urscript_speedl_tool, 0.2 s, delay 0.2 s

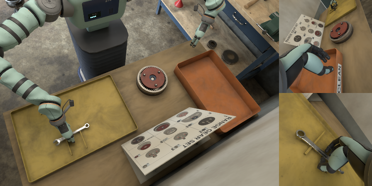R -218 884 175, 0 100 0, 47 0 -88, 10, tips 14 23 90, 15 55 92, 6 37 62. L 382 722 653, 1 100 0, 38 0 93, 20, tips 12 -23 104, 20 -55 106, 6 -56 105. Base. Camera 890, 11 90 42, 99 -12 0

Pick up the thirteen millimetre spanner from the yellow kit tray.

speedl(in_tool([0.000, 0.000, 0.000, 0.00, 0.00, 0.00]), a=5) # right
rq_move(248) # right
set_thumb([0.000, 0.000, 0.000]) # right
set_index([0.000, -0.011, 0.001]) # right
set_middle([0.000, 0.000, 0.000]) # right
speedl(in_tool([0.000, 0.000, 0.000, 0.00, 0.00, 0.00]), a=5) # left
rq_move(191) # left
set_thumb([0.000, 0.000, 0.000]) # left
set_index([0.000, 0.000, 0.000]) # left
set_middle([0.000, 0.000, 0.000]) # left
set_base([0.000, 0.000, 0.00])
